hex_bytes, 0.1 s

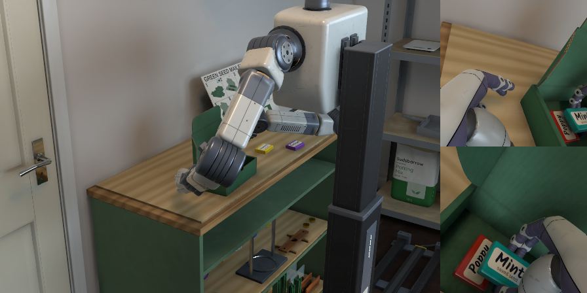R 20 845 1884, 0 100 1, -87 -1 50, 42, tips 15 17 124, 23 75 125, 6 74 126, -10 42 56, -22 42 51. L -67 817 1725, 46 53 72, 86 -5 -51, 96, tips 15 12 123, 23 -106 124, 6 -107 125, -10 -40 66, -22 -39 60. Base. Camera 903, 0 38 93, 100 0 0

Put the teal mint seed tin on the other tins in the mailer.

7FD80082F800800800B54800800800800800800800800800800800800800800800800800800800800800000800800800800800800800800800800800800800800800800800800
